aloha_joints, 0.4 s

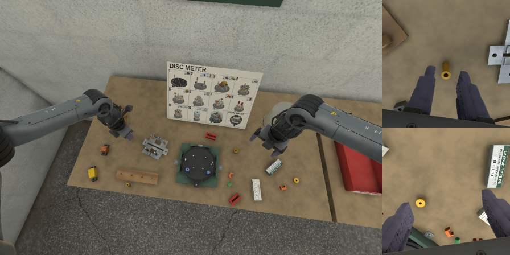R joints 85 44 -109 95 -68 -6 -6, 480 -270 138, 0 0 -100, -56 -83 0, 94. L joints 71 48 -104 80 -61 -8 -89, 483 354 54, -1 0 -100, -50 -87 0, 31. Torso joints 546. Base. Head 7 66. Camera 219 7 835, 40 5 -91, 12 -99 0
[1.245, 0.844, -1.808, 1.398, -1.066, -0.131, -1.548, 0.33, 1.475, 0.776, -1.894, 1.653, -1.184, -0.100, -0.106, 1.00, 0.546, 0.000, 0.000, 0.000, 0.123, 1.152]

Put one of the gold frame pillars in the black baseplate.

[1.199, 0.812, -1.821, 1.338, -1.006, -0.136, -1.583, 0.33, 1.475, 0.776, -1.894, 1.652, -1.184, -0.099, -0.106, 1.00, 0.546, 0.000, 0.000, 0.000, 0.123, 1.152]
